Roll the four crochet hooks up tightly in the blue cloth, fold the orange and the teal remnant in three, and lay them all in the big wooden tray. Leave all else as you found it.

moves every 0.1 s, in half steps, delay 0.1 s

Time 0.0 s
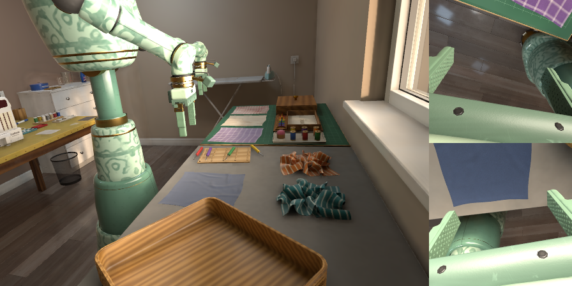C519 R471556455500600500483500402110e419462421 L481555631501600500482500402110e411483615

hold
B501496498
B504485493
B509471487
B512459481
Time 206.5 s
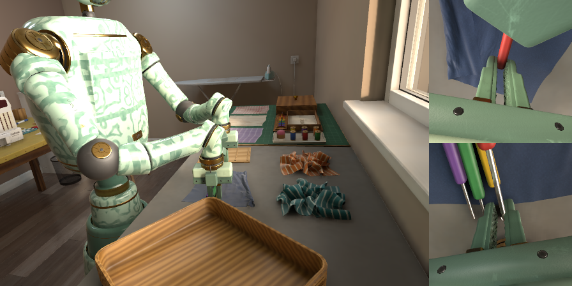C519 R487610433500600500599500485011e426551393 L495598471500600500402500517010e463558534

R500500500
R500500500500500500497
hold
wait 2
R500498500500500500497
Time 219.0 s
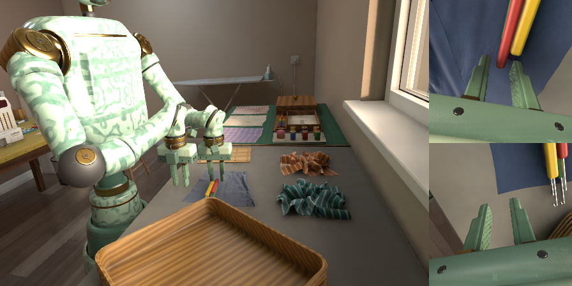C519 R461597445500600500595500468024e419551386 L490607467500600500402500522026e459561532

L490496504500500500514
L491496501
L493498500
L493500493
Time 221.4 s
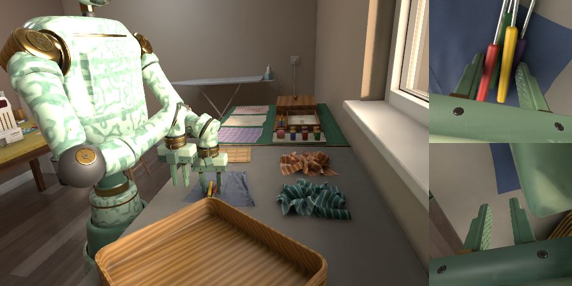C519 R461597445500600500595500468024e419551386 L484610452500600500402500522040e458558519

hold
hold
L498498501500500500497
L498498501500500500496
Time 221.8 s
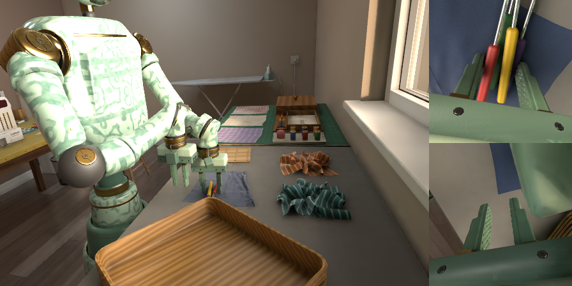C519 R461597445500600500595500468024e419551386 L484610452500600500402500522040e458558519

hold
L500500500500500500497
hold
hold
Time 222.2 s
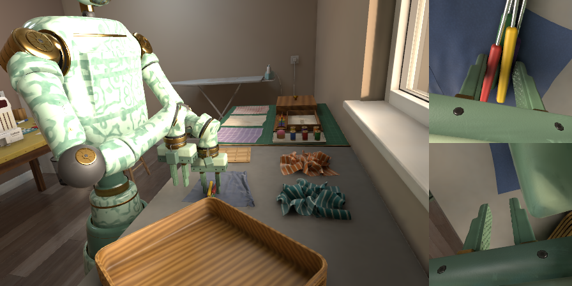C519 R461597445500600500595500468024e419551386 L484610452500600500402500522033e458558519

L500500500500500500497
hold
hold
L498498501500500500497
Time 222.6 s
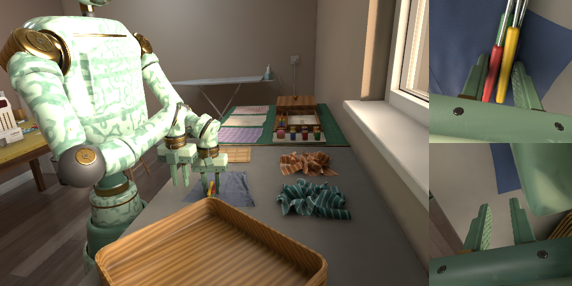C519 R461597445500600500595500468024e419551386 L485610452500600500402500522030e458558519

hold
L498500501500500500497
L500500500
hold
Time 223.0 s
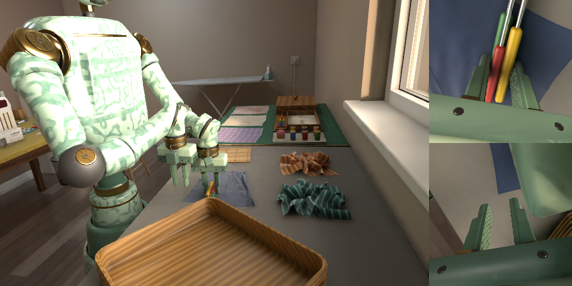C519 R461597445500600500595500468024e419551386 L484610452500600500402500522025e458558519

hold
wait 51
L498496501
L499492503
L500490504
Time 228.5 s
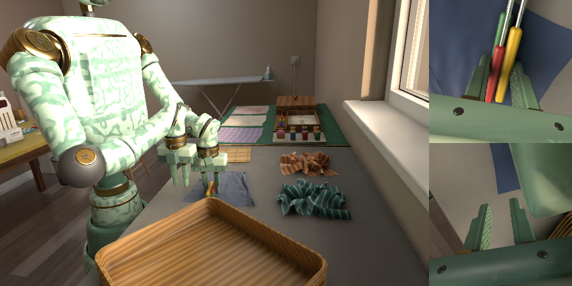C519 R461597445500600500595500468024e419551386 L484610452500600500402500522025e458558519

L500490504
L503494508500502500500
L505496511
L506498513500502500500
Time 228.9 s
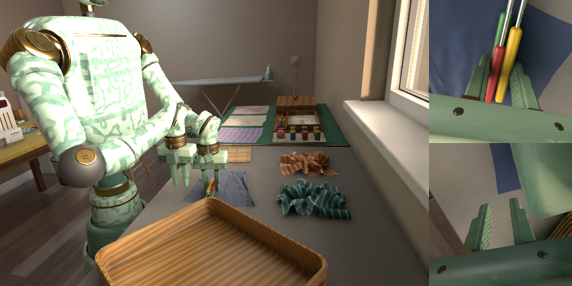C519 R461597445500600500595500468024e419551386 L485608453500600500403500523025e458558520

L504498514500504500500
L505498516
L508498516500502500500
L508498516500502500500
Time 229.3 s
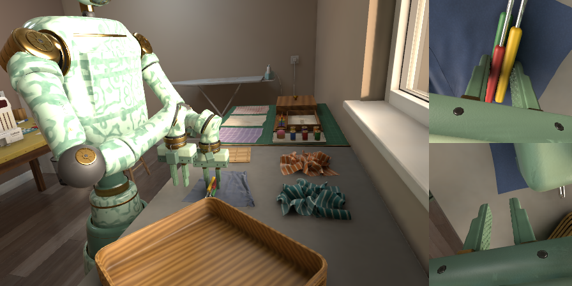C519 R461597445500600500595500468024e419551386 L486608456500600500403500525025e459559523

L505498516500504500500
L505500516
L506500517500502500500
L505498516500502500500
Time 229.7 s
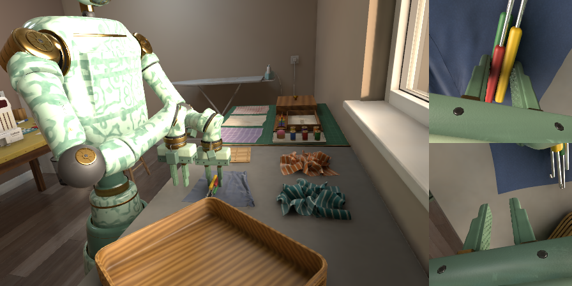C519 R461597445500600500595500468024e419551386 L488608460500600500404500527025e460559526

L505498516500502500500
L508500516500502500500
L508500516500504500500
L506500517
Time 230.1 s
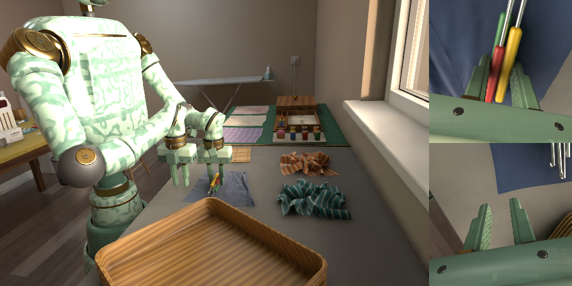C519 R461597445500600500595500468024e419551386 L489608463500600500404500528025e460560529

L506500517500502500500
L505500516500502500500
L504500514500502500500
L503500512500502500500
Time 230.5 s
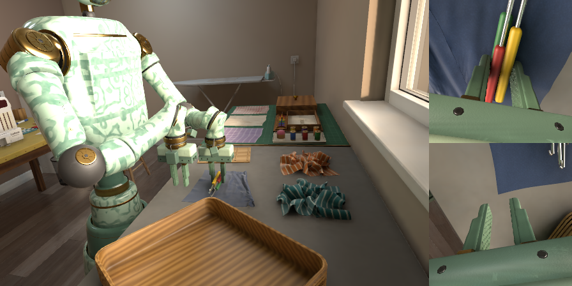C519 R461597445500600500595500468024e419551386 L491608467500600500405500530025e461560532

L502502511500502500500
L502504506
L500506504500502500500
L500506504
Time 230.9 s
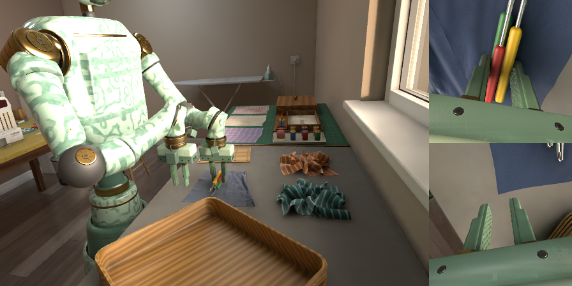C519 R461597445500600500595500468024e419551386 L491609469500600500405500531025e461560534

L499504503
L500502500
hold
hold
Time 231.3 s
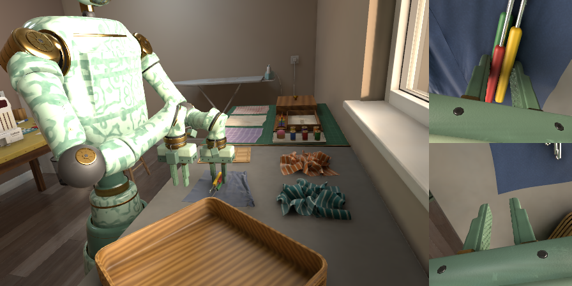C519 R461597445500600500595500468024e419551386 L491610469500600500405500532025e461560535

hold
hold
hold
hold
hold
L500500500
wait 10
L498500501500500500505
hold
hold
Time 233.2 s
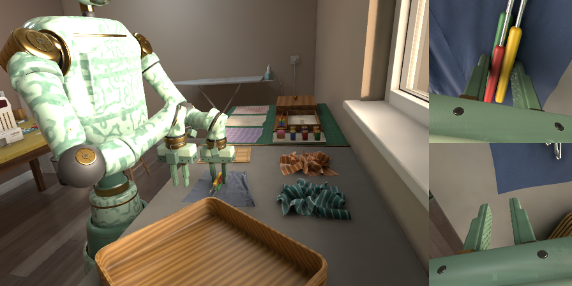C519 R461597445500600500595500468024e419551386 L491610469500600500405500532030e461560534

hold
L500498500500500500504
hold
L500498500500500500504
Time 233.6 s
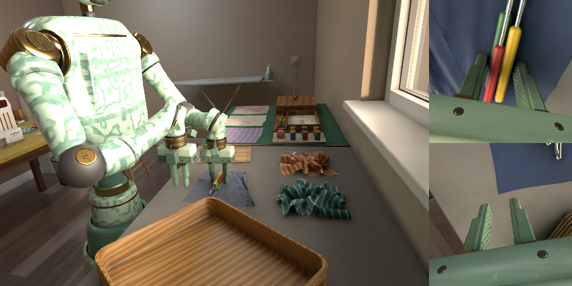C519 R461597445500600500595500468024e419551386 L491610469500600500405500532034e461560534

hold
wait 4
L500492500
L500482500
L500468500
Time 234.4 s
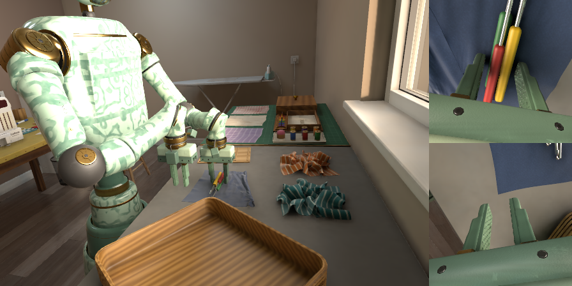C519 R461597445500600500595500468024e419551386 L491609469500600500405500532038e461560534

L499460503
L498462504
L495470508502500499497
L495478515
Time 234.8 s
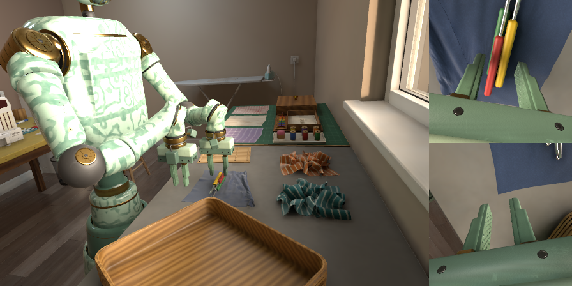C519 R461597445500600500595500468024e419551386 L491602469500600500405500532038e462559535

R498502501 L494484525
R499504503 L493490533
L490492540500500500497
R499504503 L487494546
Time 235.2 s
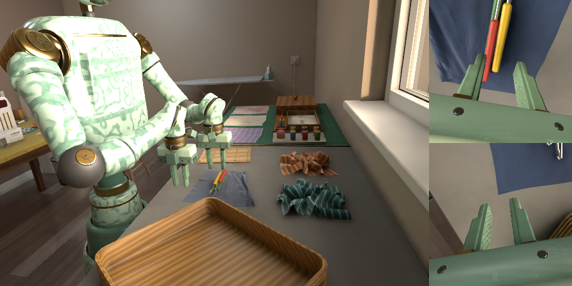C519 R461597445500600500595500468024e418551386 L490598474501600500405501532035e463559539

R500506504 L485494547
R500506504 L485496547e487504544
R500504504 L483496544501500502497
R500506504 L480498539
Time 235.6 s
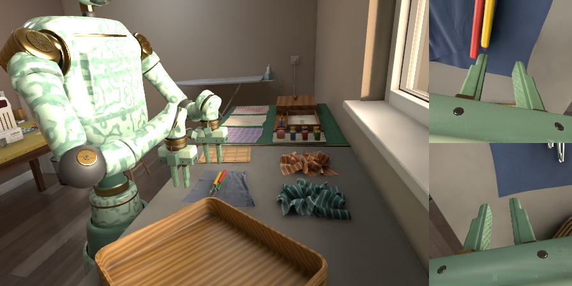C519 R461598446500600500595501468024e418552387 L487597484501600500405501532032e461560549

R500506504 L481502533500500500497
R500506504 L478508528
R500508504 L476514525
R499508503 L475518520
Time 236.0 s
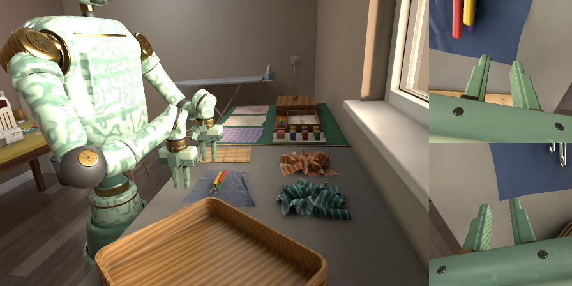C519 R461600447500600500595500468024e418553388 L483597492501600500405501532026e458560557

R499508503 L477516517
R499506503 L481514512
R499504503 L485510507501500502497
L492504503
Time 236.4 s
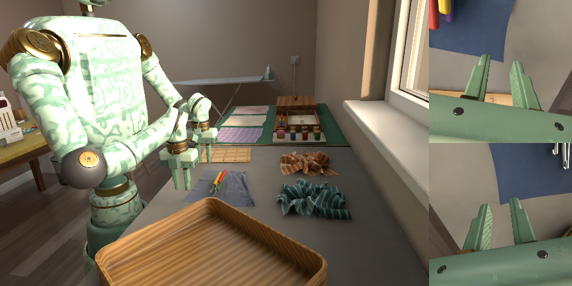C519 R461602447500600500595500468024e418554389 L478601495501600500405501532026e453562562

L498502501500500500500
hold
hold
hold
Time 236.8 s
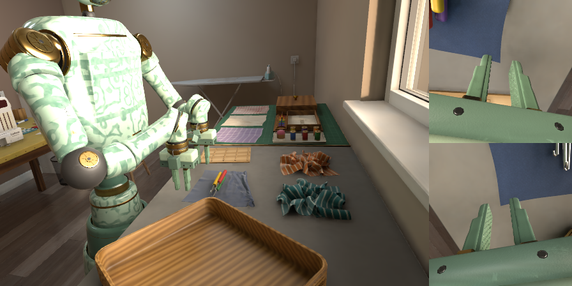C519 R461602447500600500595500468024e418554389 L477602496500600500405500532023e453562562

hold
R500504500499500498500 L500504500e491506496
R500512500499500498497 L500510500500500500497
R500518500499500498500 L500518500499500498500
R500522500 L503524501499500498497
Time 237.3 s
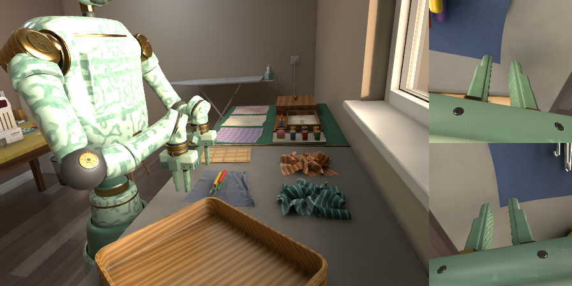C519 R461604447500600500595500468021e417554390 L477603496500600500405500532020e451563562

R501522502499500498500 L503522501499500498500
R503520501 L502518499
R502514499499500498500 L502514499
R500510500499500498497 L502510499
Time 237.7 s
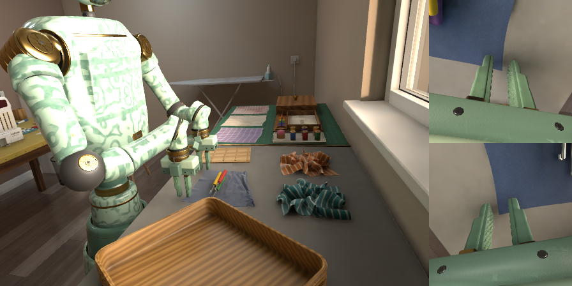C519 R462608447501600499595499468021e416556391 L478608496501600500405501532019e449563562

hold
hold
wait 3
R499500498 L498500501
R499502498 L498502501
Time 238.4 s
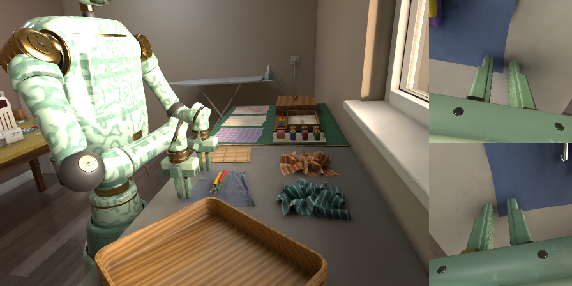C519 R462609447502600499595498468018e415556391 L478609496501600500405501532019e449564562

L500504500499500498500
R500504500 L500504500
R500504500 L500504500
R500504500503502501500 L500504500
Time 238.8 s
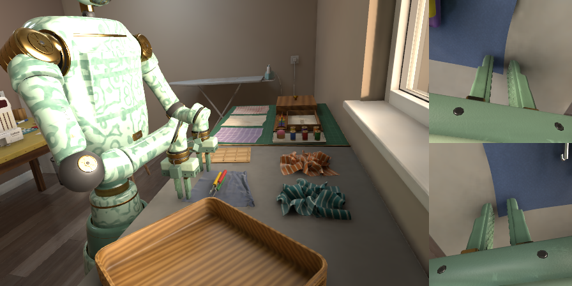C519 R462610447502600499595498468018e415556391 L478610496502600499405502532019e449564562

hold
R499500498500500500500
hold
hold
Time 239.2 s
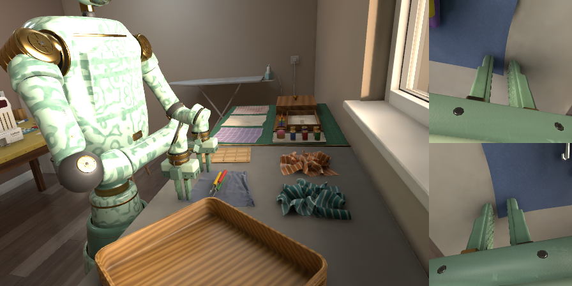C519 R462610447502600500595498468018e415556391 L478610496502600499405502532019e449564562

hold
R498502501 L498502501
hold
R498502501 L500504500
R500504500
hold
R500504500500500500497 L500502500500500500496
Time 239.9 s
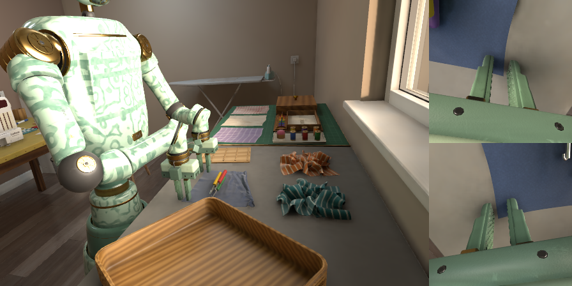C519 R462611447502600499595498468018e415556391 L478611496502600499405502532019e448564562

hold
R500502500501500502497 L500504500501500502497
hold
R501502502500500500497 L502502499500500500497
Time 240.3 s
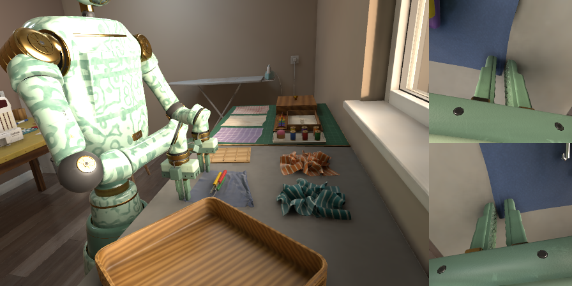C519 R462611447502600499595498468012e415556391 L479611496502600499405502532012e449564562

R503502501
R502504499500500500497 L503502501500500500497
R502502499 L503502501
R500500500500500500506 L500500500500500500506
